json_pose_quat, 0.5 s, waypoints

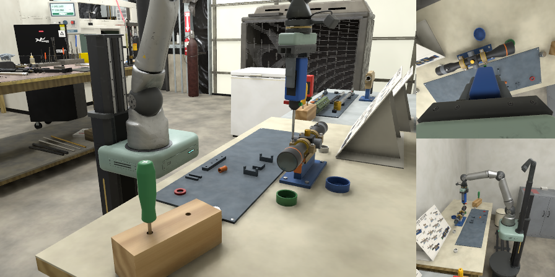R 546 1 261, 1 -1 -100, -23 -97 0, 42. Base. Camera 785 -859 378, -48 82 -30, 87 50 -2
{"arm": {"position": [0.546, 0.001, 0.261], "rotation": [0.003, 0.993, -0.118, 0.004], "gripper": 0.042}, "base": [0.000, 0.000, 0.000]}

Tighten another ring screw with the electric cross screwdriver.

{"arm": {"position": [0.547, 0.001, 0.259], "rotation": [0.001, 0.993, -0.118, 0.001], "gripper": 0.001}, "base": [0.000, 0.001, 0.000]}
